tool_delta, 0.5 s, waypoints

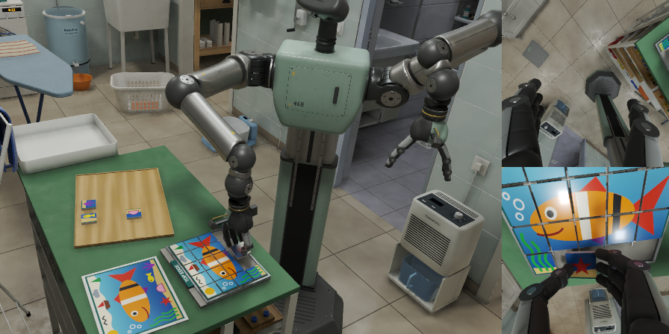R 34 938 1121, 7 99 9, -52 -4 85, 33, tips 0 -27 145, 23 23 146, 0 23 147, -23 23 147. L 494 622 1106, 0 100 0, -98 0 20, 126, tips 0 76 145, 23 -74 147, 0 -74 147, -23 -74 147. Base. Camera 1003, 4 51 86, 100 -7 0

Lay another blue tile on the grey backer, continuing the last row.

R490472505499500497485t500514496i500493498m500493498r500494498 L500500500 B500500500
